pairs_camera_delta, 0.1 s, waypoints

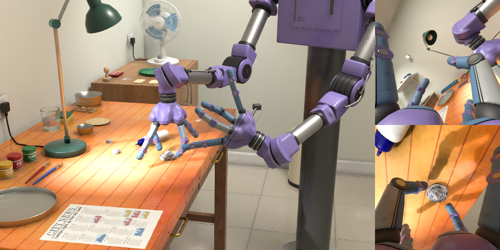R -67 88 1882, 1 95 30, 74 20 -64, 74, tips 0 -47 179, 146 0 157, 0 47 179, -142 0 161. L 50 -52 1647, -85 -52 6, 21 -24 95, 74, tips 0 47 179, 144 0 160, 0 -47 179, -144 0 160. Camera 681, -1 -95 -30

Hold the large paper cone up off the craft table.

R: position x=+0 y=+17 z=+5 rotation rx=-0.3 ry=-0.4 rz=+0.2 grip=+1 thumb thumb_x=+0 thumb_y=+0 thumb_z=+0 index index_x=+0 index_y=+0 index_z=+0 middle middle_x=+0 middle_y=+0 middle_z=+0 ring ring_x=-5 ring_y=+0 ring_z=-5 | L: position x=+0 y=+0 z=+1 rotation rx=-0.2 ry=-0.3 rz=-0.2 grip=-1 thumb thumb_x=+0 thumb_y=+1 thumb_z=+1 index index_x=+3 index_y=+0 index_z=-3 middle middle_x=+0 middle_y=+0 middle_z=+0 ring ring_x=-3 ring_y=+0 ring_z=-3
